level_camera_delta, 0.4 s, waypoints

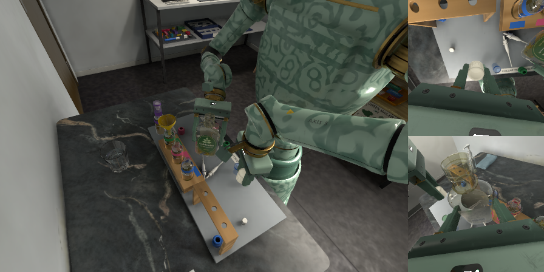R 37 456 402, -13 52 -85, -99 1 16, 71. L 136 471 292, -1 100 1, -18 -1 98, 33. Base. Camera 607, 4 74 67, 100 -6 0

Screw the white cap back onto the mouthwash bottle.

R500500500500500500491 L469411533500471500491 B500500500
